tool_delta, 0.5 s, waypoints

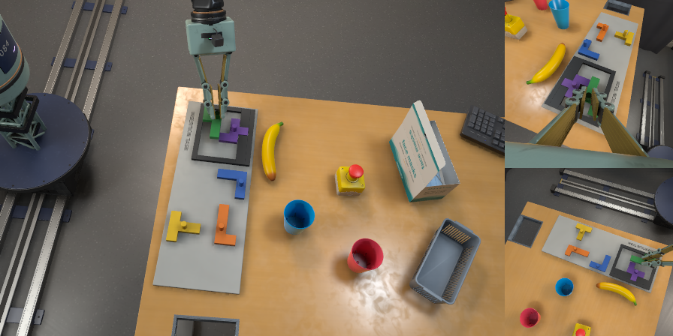R -22 986 701, 11 81 -57, -98 0 -18, 14. Camera 1057, 7 88 46, 100 -8 0

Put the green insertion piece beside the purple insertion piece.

R498498501500499500486
